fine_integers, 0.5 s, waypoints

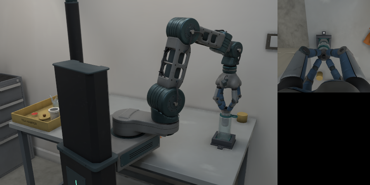R 446 -253 190, 0 0 -100, 51 86 0, 28, tips 0 -24 157, 23 0 157, 0 24 157, -23 0 157. Base. Camera -680 -766 650, 69 65 -31, 68 -73 -2
44594,-25304,18990,8344,30280,-38,2849,0,-2361,15733,2338,0,15718,0,2389,15736,-2318,0,15725,0,0,0

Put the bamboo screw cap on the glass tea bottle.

47079,-25033,21490,6533,29491,-43,6976,0,-4449,15737,4404,0,15722,0,4448,15741,-4488,0,15728,-6,1,-6
